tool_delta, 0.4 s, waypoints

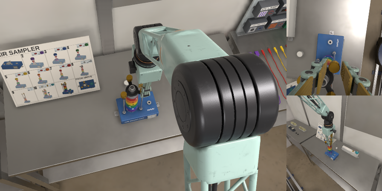R 55 1011 498, 0 100 0, 22 0 -98, 35. Base. Camera 2151, 5 91 42, 100 -5 0

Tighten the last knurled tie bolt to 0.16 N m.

R500500500500500446477 B500500500
